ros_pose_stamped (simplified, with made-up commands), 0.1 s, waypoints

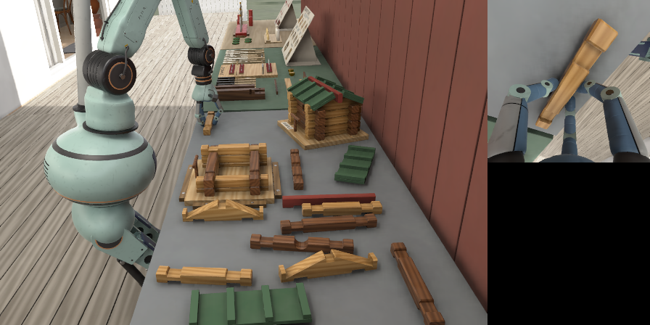R 308 147 18, 0 0 -100, -90 43 0, 26, tips 0 -26 147, 15 11 146, -14 11 145. Base. Camera -182 -1366 604, 35 83 -43, 91 -40 -5
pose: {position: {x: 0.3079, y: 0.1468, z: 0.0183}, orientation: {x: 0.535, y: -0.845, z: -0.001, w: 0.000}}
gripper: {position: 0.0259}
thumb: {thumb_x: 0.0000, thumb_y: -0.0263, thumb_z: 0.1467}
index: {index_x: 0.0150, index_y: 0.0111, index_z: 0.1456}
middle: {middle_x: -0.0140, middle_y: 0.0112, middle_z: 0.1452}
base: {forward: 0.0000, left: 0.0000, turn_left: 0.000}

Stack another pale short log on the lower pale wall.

pose: {position: {x: 0.3073, y: 0.1470, z: 0.0188}, orientation: {x: 0.534, y: -0.845, z: 0.000, w: -0.001}}
gripper: {position: 0.0108}
thumb: {thumb_x: 0.0000, thumb_y: -0.0169, thumb_z: 0.1438}
index: {index_x: 0.0123, index_y: 0.0039, index_z: 0.1434}
middle: {middle_x: -0.0132, middle_y: 0.0041, middle_z: 0.1441}
base: {forward: 0.0001, left: 0.0002, turn_left: 0.000}
